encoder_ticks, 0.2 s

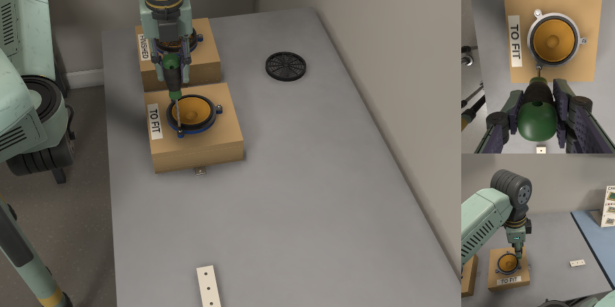R joints -67 121 47 121 41 104 -134, 490 -59 258, 0 0 -100, 88 -48 0, 31. Torso joints 617. Base. Camera 124 -688 873, 40 50 -77, 78 -63 0
1291,3423,2584,3422,2510,3232,522,31,617,0,0,2048

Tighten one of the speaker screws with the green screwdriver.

1356,3356,2569,3423,2539,3286,720,18,617,0,0,2048
